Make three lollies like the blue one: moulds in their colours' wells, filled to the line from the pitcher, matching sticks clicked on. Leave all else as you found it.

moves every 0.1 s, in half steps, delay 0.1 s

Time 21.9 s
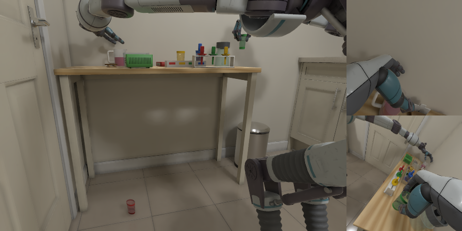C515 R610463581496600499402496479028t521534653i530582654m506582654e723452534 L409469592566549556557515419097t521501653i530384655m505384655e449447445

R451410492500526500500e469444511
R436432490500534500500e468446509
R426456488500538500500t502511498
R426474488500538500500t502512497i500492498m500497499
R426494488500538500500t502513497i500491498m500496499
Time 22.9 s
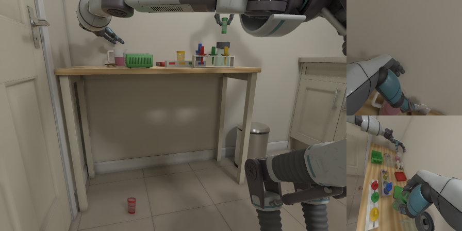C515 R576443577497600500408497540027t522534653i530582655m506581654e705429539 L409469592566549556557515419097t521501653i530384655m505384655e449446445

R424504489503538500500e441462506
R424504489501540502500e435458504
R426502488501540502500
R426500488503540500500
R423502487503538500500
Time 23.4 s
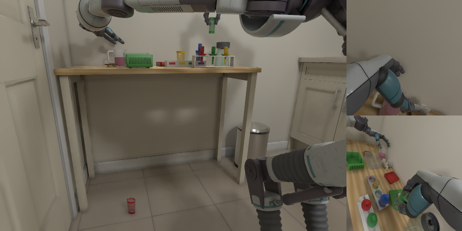C515 R556443574497600502427496569027t522534653i530582655m506581654e690419540 L409469592566549556557515419097t521501653i530384655m505384655e449446445

R423506487502538499500
R424510489502540499500e408464492
R424516489502540499500e407466488
R424530489503538500500e403480489
R429552488503536500500e403498492
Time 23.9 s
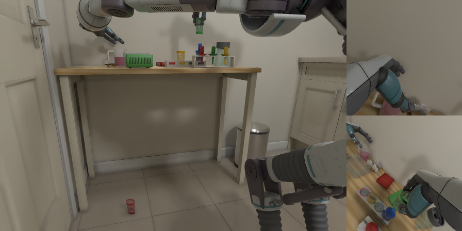C515 R537445571498600503455497589027t522534653i530582655m506581654e666410539 L409469592566549556557515419097t521501653i530384655m505384655e449446445

R441578490502530499500e422514496
R458598494500522500500e443534504
R477610498500514500500e469546511
R492606499e488548513
R499588498e498542513
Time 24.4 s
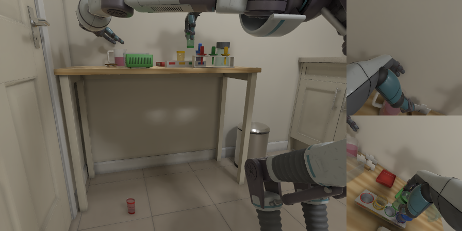C515 R525468570499600503475497597027t522534653i530582655m506581654e649415539 L409469592566549556557515419097t521501653i530384655m505384655e449446445

R502562499e502528509
R502532499
hold
hold
hold
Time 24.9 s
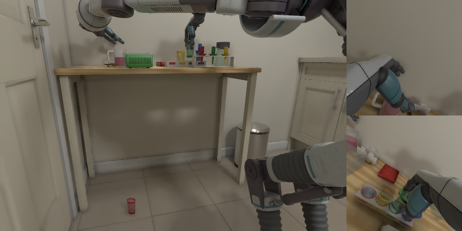C515 R525479570499600503475497597027t522534653i530582655m506581654e648421541 L409469592566549556557515419097t521501653i530384655m505384655e449447445

R500500500
hold
hold
hold
hold
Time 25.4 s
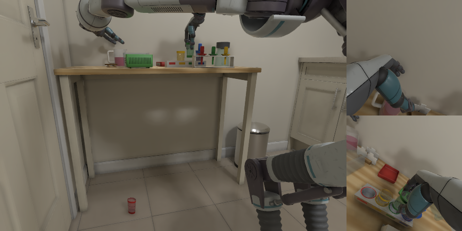C515 R525479570499600503475497597027t522534653i530582655m506581654e648421541 L409469592566549556557515419097t521501653i530384655m505384655e449447445

hold
R502508499501496502500
R504520499503494503500
R504536499501494502500
R501544502
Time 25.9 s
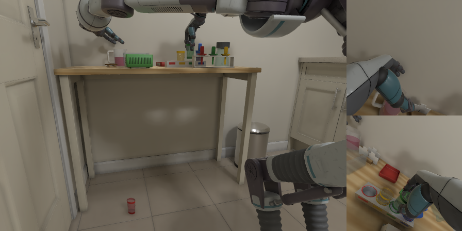C515 R525481569498600504472495596027t522534653i530582655m506581654e650422541 L409469592566549556557515419097t521501653i530384655m505384655e449447445

R498548501
R500544500e497516503
R502528499
hold
Rt500513497m501496498
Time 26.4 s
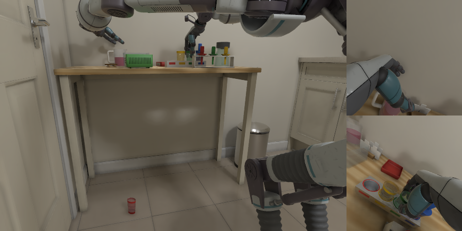C515 R525491570498600504471495596027t522534653i530582655m506581654e650427543 L409469592566549556557515419097t521501653i530384655m505384655e449446445

hold
hold
hold
hold
hold
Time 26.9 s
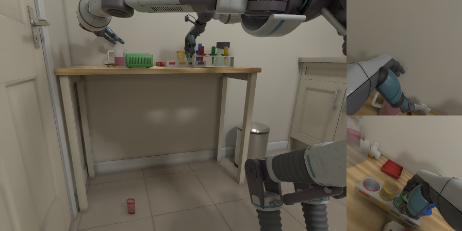C515 R526491570498600504471495596027t521534653i530582655m506581654e650427543 L409469592566549556557515419097t521501653i530384655m505384655e449446445

hold
hold
hold
hold
hold
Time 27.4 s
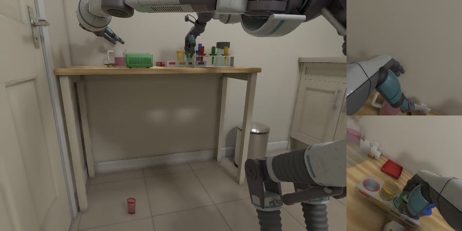C515 R526491570498600504471495596027t521534653i530582655m506581654e650427543 L409469592566549556557515419097t521501653i530384655m505384655e449446445

hold
hold
hold
hold
hold
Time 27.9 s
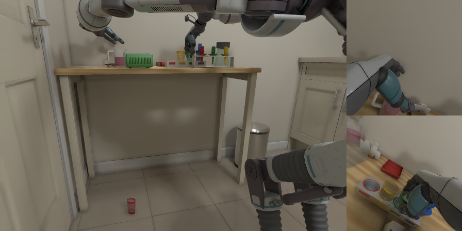C515 R526491570498600504471495596027t521534653i530582655m506581654e650427543 L409469592566549556557515419097t521501653i530384655m505384655e449446445

hold
hold
hold
hold
hold
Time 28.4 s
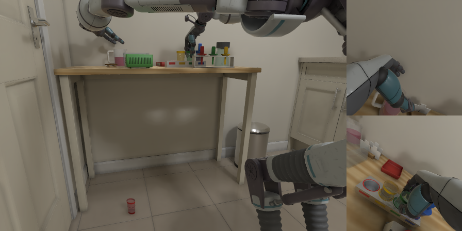C515 R526491570498600504471495596027t521534653i530582655m506581654e650427543 L409469592566549556557515419097t521501653i530384655m505384655e449446445

hold
hold
hold
hold
hold
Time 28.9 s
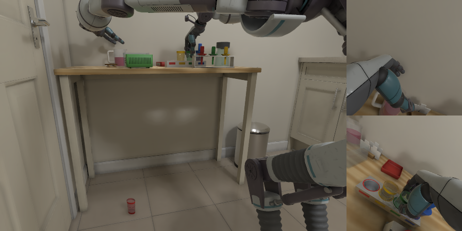C515 R526491569498600504471495596027t521534653i530582655m506581654e650427543 L409469592566549556557515419097t521501653i530384655m505384655e449446445

Rt502513497
hold
hold
hold
hold
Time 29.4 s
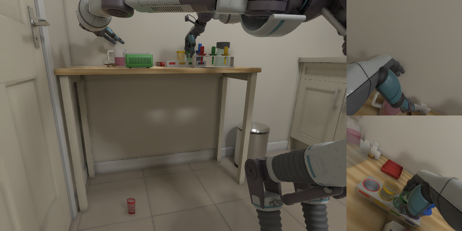C515 R526491569498600504471495596027t522534653i530582655m506581654e650427543 L409469592566549556557515419097t521501653i530384655m505384655e449446445

hold
hold
hold
hold
hold
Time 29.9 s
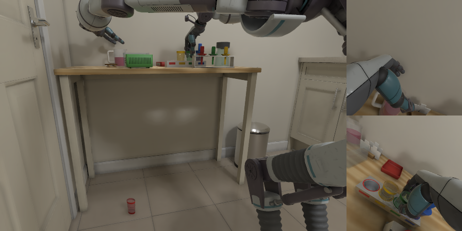C515 R526491569498600504471495596027t522534653i530582655m506581654e650427543 L409469592566549556557515419097t521501653i530384655m505384655e449446445

hold
hold
hold
hold
hold
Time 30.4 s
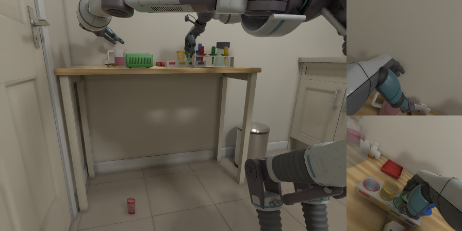C515 R526491570498600504471495596027t522534653i530582655m506581654e650427543 L409469592566549556557515419097t521501653i530384655m505384655e449446445

hold
hold
hold
Rt501507498i500495499m500498499
Rt499500500i500499500m500499500
Rt500499500i500501500m500501500
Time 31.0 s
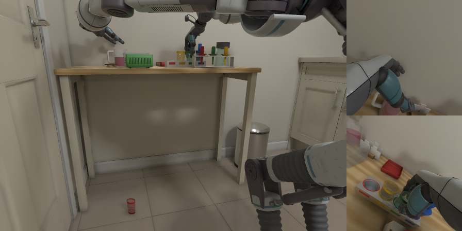C515 R526491570498600504471495596028t522533653i530582655m506581654e650427543 L409469592566549556557515419097t521501653i530384655m505384655e449446445

hold
Rt501500500i500501500m500502500
Rt500499500i500501500
Rt500495500i500505500m500505500
Rt500491500i500509500m500509501
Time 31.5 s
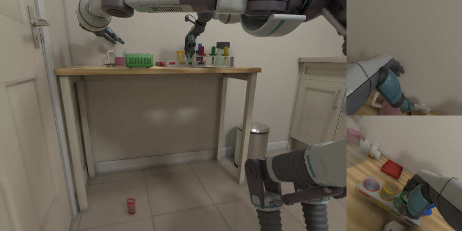C515 R526491569498600504471495596033t522531653i530585655m506584654e650427543 L409469592566549556557515419097t521501653i530384655m505384655e449446445

Rt500491500i500509500m500509501
hold
hold
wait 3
R500498500
R500494500
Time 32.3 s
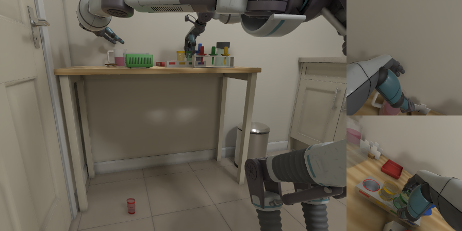C515 R526491569498600504471495596052t522522653i530595655m506593655e650427543 L409469592566549556557515419097t521501653i530384655m505384655e449446445

R500476500
R500452500
R502424499e502458490
R506404492e508450488
R520408472499500498500e519450489
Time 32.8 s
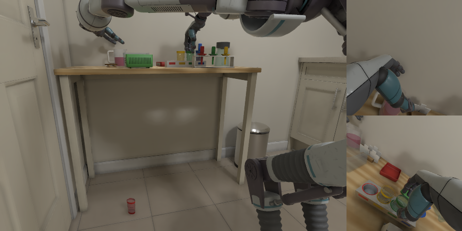C515 R526482569498600504471495596052t522522653i530595655m506593655e650423542 L409469592566549556557515419097t521501653i530384655m505384655e449446445

R544444441495500497500e537464494
R560474419492500497500e551474498
R570498410492498497500e557486501
R570506407492498497500e555486500
R569508406490498495500
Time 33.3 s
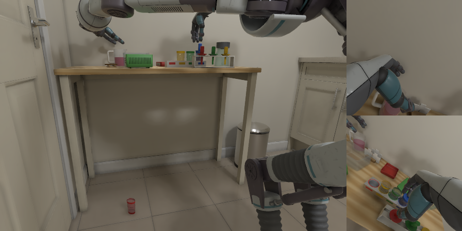C515 R537469554499600501471499596052t522522653i530595655m506594655e660414540 L409469592566549556557515419097t521501653i530384655m505384655e449447445

R569510406489500494500
R569508406490500495500e544494499
R570508407490498495500e539492496
R570508407490498495500e539492496
R561508418490500495500e529494496
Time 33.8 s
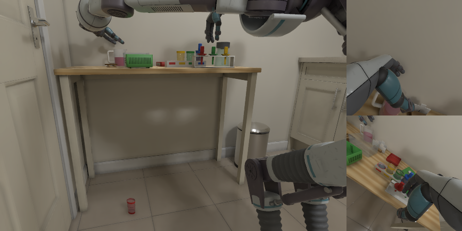C515 R554470529501600494470506595052t522522653i530595655m506594655e673412540 L409469592566549556557515419097t521501653i530384655m505384655e449446445

R547506435492500497500e523492496
R530506458
hold
R502502496496500498500
hold
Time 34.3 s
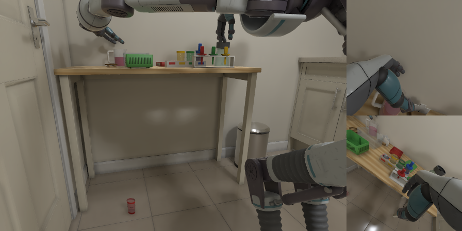C515 R565472515503599490470511595052t522522653i530595655m506594655e678410539 L409469592566549556557515419097t521501653i530384655m505384655e449446445

hold
hold
L509494477497506508500t500499500m500502500e493506474
L518488453492512515500t500495500i500503500m500505500
L525480428490518522500t500492500i500507500m500508500
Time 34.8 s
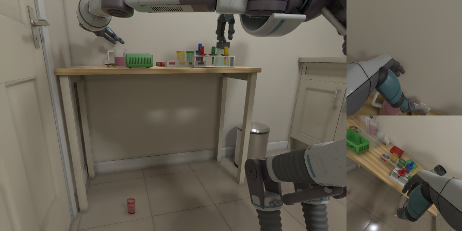C515 R565472515503599488470512594052t522522653i530595655m506594655e678411539 L410469591566551555556515418096t521501653i530384655m505384655e449447444

L534474415488522526500t500490500i500510500m500510500
L536474408485524529500t500489500i500510500m500511500
L538476406485524529500t500491500i500509500m500505500
L539480405485526529500t500497500i500503500m500504500
L541482401485526529500t500502500i500499500m500501500
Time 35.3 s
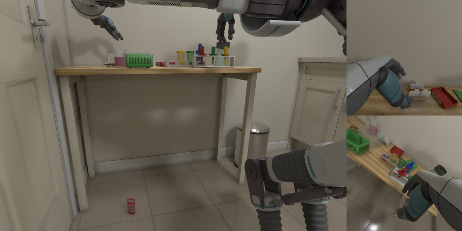C515 R565472515503599488470512594052t522522653i530595655m506594655e678411539 L418464569560571537537517409069t521487653i530397655m505398655e445443424

L540484397485526529500t500498500i500502500m500502500
L542486392485524529500t500500499i500501500
L543488391490524528500t500499500
L543492391491522526500t500494500i500504500m500502500
L542498390491520523500t500498501i500501500m501500500
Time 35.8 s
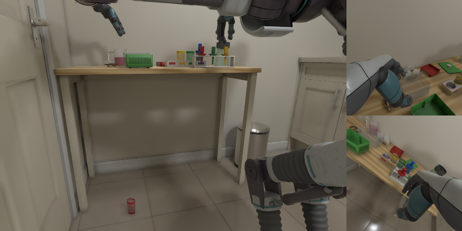C515 R565472515503599488470512594052t522522653i530595655m506594655e678411539 L427461542544588519514514402066t521486653i530399655m505400655e444448404

L542500390493520522500m500499500
L541504388494520521500t500502500m500499500e512546429
L541508388493518519500e518546423
L541510388494516518500
L539512389497516518500
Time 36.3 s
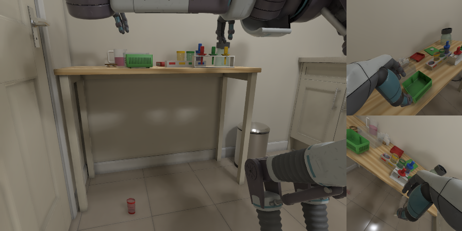C515 R565472515503599488470512594052t522522653i530595655m506594655e678411539 L437462513527596509496510401064t521484654i530400655m506400655e447460383

L539524392497516518500
L538542398496516517500
L533562410495514515500
L528580423496512514500e545552424
L521598442498510510500e546548431
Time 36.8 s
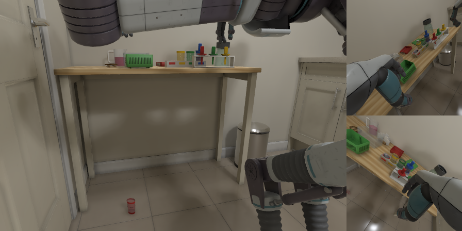C515 R565472515503599488470512594052t522522653i530595655m506594655e678411539 L445471486511599505482507402064t521484653i530400655m506400655e455476364

L514608458498508507500e542540442
L507614478e537536454
L503616492498502501500e531526463
L502616499
L502618499500502503500
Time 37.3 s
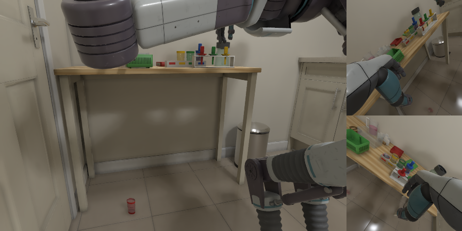C515 R565472515503599488470512594052t522522653i530595655m506594655e678411539 L448499477505600504476505403064t521484653i530400655m506400655e466486350

L502616499
L502616499e523522480
L500616500e520518483
L500616500501502502500e516518488
L500616500e515522493
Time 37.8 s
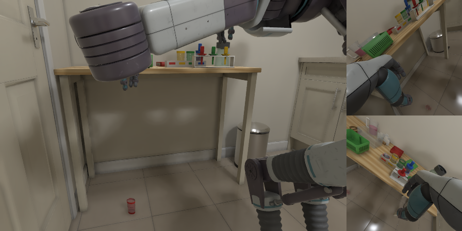C515 R565472515503599488470512594052t522522653i530595655m506594655e678411539 L448529476504600503475504403064t521484653i530400655m506400655e471492345

L500616500e511522498
L498616501500500503500
L498616501
L498616504
L495616507501502502500
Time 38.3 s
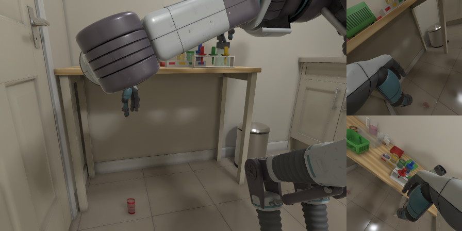C515 R565472515503599488470512594052t522522653i530595655m506594655e678411539 L448559477503600503474503403064t521484653i530400655m506400655e474498345

L495616510e500532524
L494616511e500534527
L491614514501500502500e502540533
L489614515e506548537
L489614518
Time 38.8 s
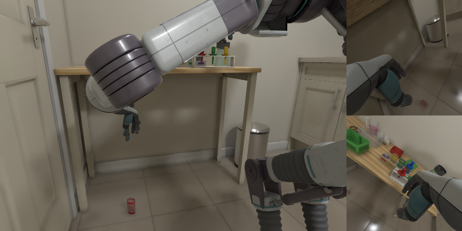C515 R565472515503599488470512594052t522522653i530595655m506594655e678411539 L446590479502600503473504404064t521484653i530400655m506400655e474507352

L489616518
L487614522
L487614522
L486612523
L486612523500500503500
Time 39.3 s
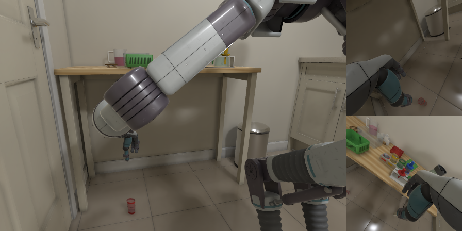C515 R565472515503599488470512594052t522522653i530595655m506594655e678411539 L443620484502600503473504404064t521484653i530400655m506400655e477523366

L486612523
L484608522
L486588517
L491562514
L495532507
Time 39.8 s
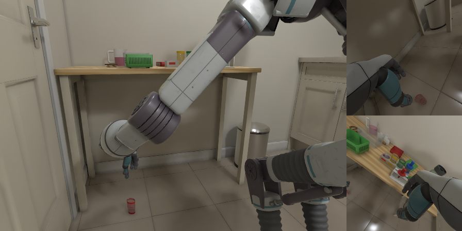C515 R565472515503599488470512594052t522522653i530595655m506594655e678411539 L439647490502600504473504404064t521484653i530400655m506400655e485540385

hold
hold
hold
L500502500
R500508500e495534512 L500510497e504510499
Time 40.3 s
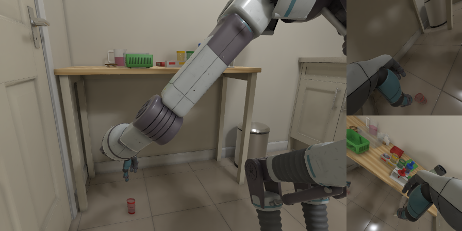C515 R565472515503599488470512594052t522522653i530595655m506594655e678411539 L438651491501600503473504404064t521484653i530400655m506400655e487542389

R498522501e488576523 L500522497e511530501
R500542503e482606531 L502538496e514548501
R500552503e482616531 L502550499e517556507
R501554502e481610527 L499554498e515556511
R500548500e481594521 L498548501500500500500e509552508
